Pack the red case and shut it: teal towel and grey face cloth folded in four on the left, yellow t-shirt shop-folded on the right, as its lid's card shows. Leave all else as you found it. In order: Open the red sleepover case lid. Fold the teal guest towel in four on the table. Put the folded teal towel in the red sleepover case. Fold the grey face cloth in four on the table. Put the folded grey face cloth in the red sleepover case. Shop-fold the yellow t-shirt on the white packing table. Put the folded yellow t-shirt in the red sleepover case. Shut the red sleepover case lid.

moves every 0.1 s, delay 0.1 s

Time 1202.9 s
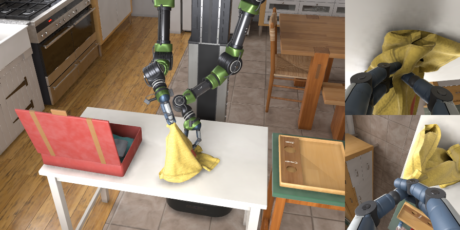C534 R496728576531586459486547587000t500503642i512496644m488508646e485714697 L523793615497578437595482474000t500505646i512491647m488491648e576717694

L528479512502511490500
R502498501 L528479510503511490500
L528478508503511491500
R502498502 L528477505503511491500
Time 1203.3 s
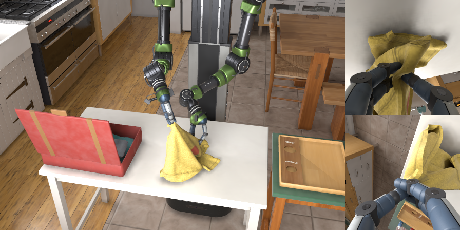C534 R497727576531586459486547587000t500503642i512496644m488508646e485714696 L530788617498580440590475464000t500505646i512491647m488491648e585719698

L528477501503511491500
R502498502 L527476498503510491500
L527476496502510491500
R501498501 L526476495502509491500
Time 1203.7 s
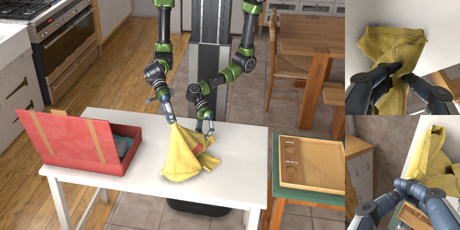C534 R497727576531586459486547587000t500503642i512496644m488508646e486714697 L538781618499582443582469453000t500504646i512491647m488491648e594720704

R501498501 L526476494502509492500
R501498501499500499500 L526476493502509492500
L526476494502508492500
L526475493502508493500
